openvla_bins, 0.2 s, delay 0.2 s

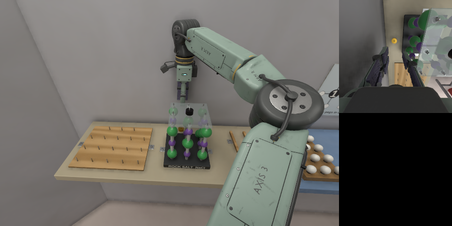R 53 -58 639, 1 81 59, -5 59 -81, 35. Camera 500, 0 -81 -58

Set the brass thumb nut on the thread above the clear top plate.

128 154 148 128 128 128 74
